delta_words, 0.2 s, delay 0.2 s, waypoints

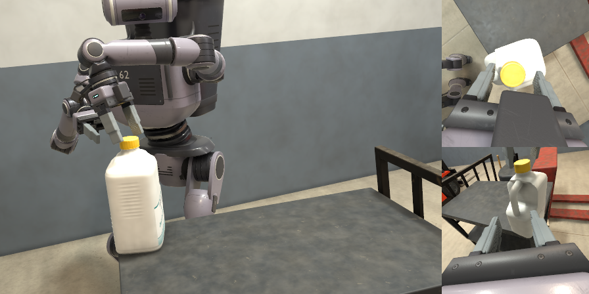R -344 296 1210, 62 31 -72, -76 0 -65, 52. L -245 254 1034, 31 94 -16, -43 -1 -90, 70. Camera 536, -2 28 96, 100 7 0

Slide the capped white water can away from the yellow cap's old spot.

R tipaway 0 L right 2 down 20 away 4 tipaway 0
